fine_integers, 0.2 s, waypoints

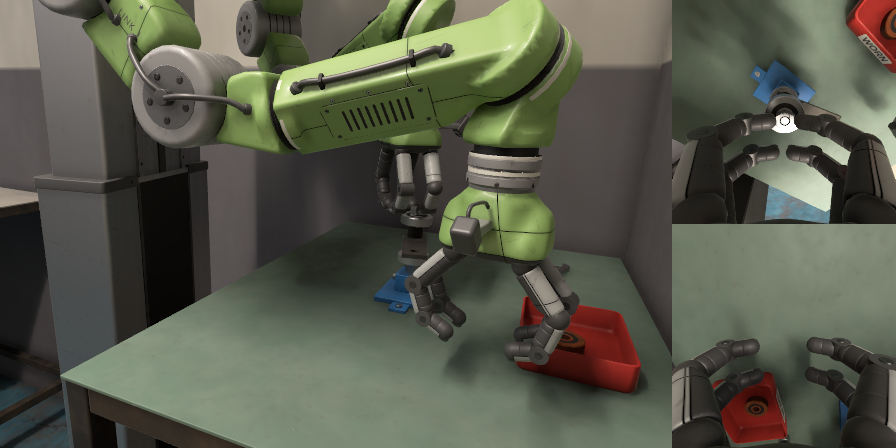R 419 -229 49, 0 0 -100, -94 34 0, 46, tips 18 -31 130, 18 31 131, -18 31 131, -18 -31 130. L 320 -18 119, 0 -1 -100, 42 -91 0, 17, tips 19 18 130, 18 -16 131, -18 -12 129, -18 10 129. Base. Camera 373 -646 260, -22 94 -25, 97 24 3
41934,-22889,4904,-17962,25735,55,4601,1821,-3139,13030,1842,3062,13063,-1842,3074,13096,-1842,-3093,13045,31966,-1766,11900,30644,6712,-54,1719,1896,1753,13037,1842,-1566,13111,-1842,-1200,12864,-1842,1036,12871,0,0,0

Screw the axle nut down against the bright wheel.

41941,-22894,4902,-17962,25734,59,4561,1821,-3147,13030,1842,3119,13053,-1842,3129,13084,-1842,-3044,13035,32296,-2162,11835,29293,11260,-64,2329,1896,1990,13039,1842,-1962,13109,-1842,-1646,12863,-1842,1539,12871,9,-3,-1
